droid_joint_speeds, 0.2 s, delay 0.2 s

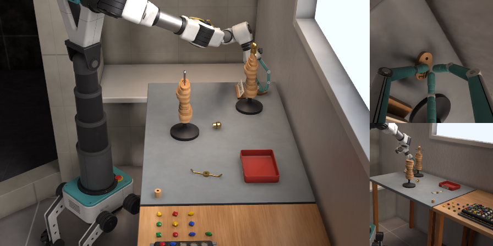R joints 59 30 -80 50 45 -82 144, 669 -472 28, -1 -50 -87, -42 -78 46, 8, tips 0 -12 201, 8 5 200, -8 5 200. Torso joints 483. Base. Camera -1230 -1721 1285, 62 57 -54, 68 -73 0

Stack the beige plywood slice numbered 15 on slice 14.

[0.08, 0.45, 0.33, 0.97, 0.38, -0.46, -0.08, 0.96, 0.000, 0.037, -0.010, 0.000, 0.000, 0.000, 0.000, 0.000, 0.000, 0.002, 0.000, 0.000, 0.00]
